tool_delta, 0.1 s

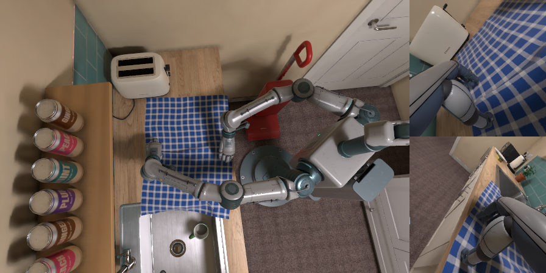R 121 1169 182, -5 100 -7, 0 -7 -100, 71, tips 17 4 122, 21 90 123, 4 90 123, -12 91 119, -28 91 104. L -232 1147 178, -12 99 0, 5 1 -100, 70, tips 15 -5 122, 21 -90 123, 4 -90 123, -13 -91 119, -28 -91 104. Camera 1358, 0 98 22, 100 0 0

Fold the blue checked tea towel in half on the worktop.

R496502498503499501499t503501500i500500500m500499500r499499500l499499500 L498500514500499503499t500499500i500500499m500499500r500500500l500500500
